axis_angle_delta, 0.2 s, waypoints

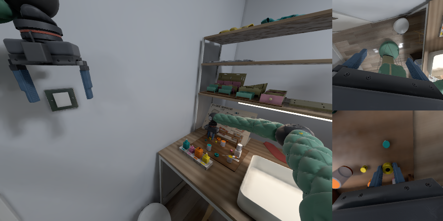R 884 -669 22, 0 0 -100, 91 41 0, 28. L 498 152 563, 0 0 -100, 0 -100 0, 110. Base. Camera 152 -28 629, 90 -26 -36, -27 -96 0

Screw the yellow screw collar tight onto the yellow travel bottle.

right position: -0.7 0.6 2.0; rotation: 0.03 0.03 1.00 2.5; gripper: 1.8
left position: 0.0 0.0 0.0; rotation: -0.76 -0.65 0.03 0.1
base: 0.0 0.0 0.0
